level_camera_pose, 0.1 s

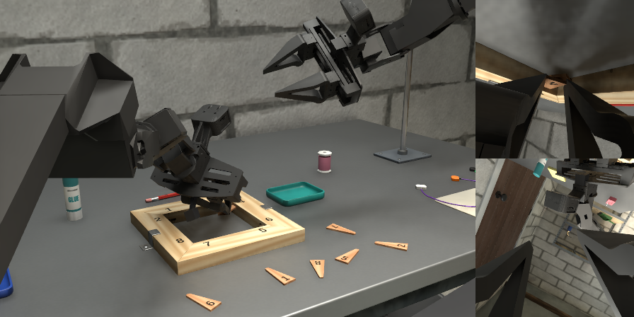R 56 107 781, -94 25 -24, 35 65 -67, 45. L -31 309 777, 37 70 61, -85 -1 53, 19. Camera 333, -1 28 96, 100 2 0
R514527445406525476535565433045 L492577444537570561415499553019

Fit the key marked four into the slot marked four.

L493577445537570561415499553014
